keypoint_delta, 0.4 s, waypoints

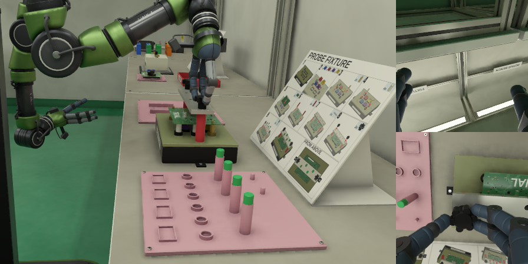R 23 174 891, 0 100 0, -31 0 95, 27, tips 0 -23 144, 12 21 146, -12 21 146. L -392 353 1439, 86 -31 41, -47 -14 87, 126, tips 0 75 145, 12 -74 147, -12 -74 147. Base. Camera 325, 2 28 96, 100 -6 0

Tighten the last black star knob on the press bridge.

R500499501503499492499499508t500496500i500505500m500505500 L500500500500501501500500501t500500500i500500500m500500500 B500500500
